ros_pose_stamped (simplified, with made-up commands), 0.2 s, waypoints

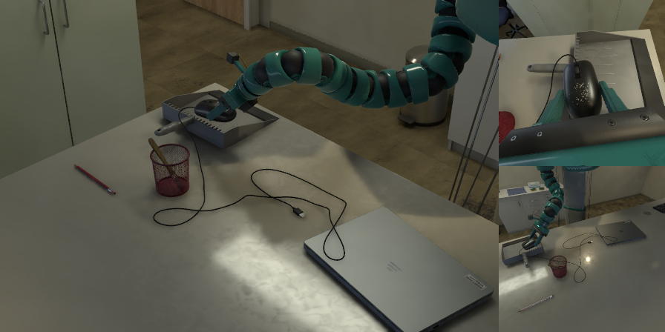R 744 34 90, 59 -39 -71, -53 -85 3, 64. Camera 612 1839 1136, 3 -83 -56, -100 -2 -1
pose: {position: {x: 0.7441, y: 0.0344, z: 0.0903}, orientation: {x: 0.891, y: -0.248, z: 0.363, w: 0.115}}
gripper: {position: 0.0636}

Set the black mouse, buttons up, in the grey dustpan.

pose: {position: {x: 0.7571, y: -0.0156, z: 0.0856}, orientation: {x: 0.881, y: -0.273, z: 0.367, w: 0.122}}
gripper: {position: 0.0538}
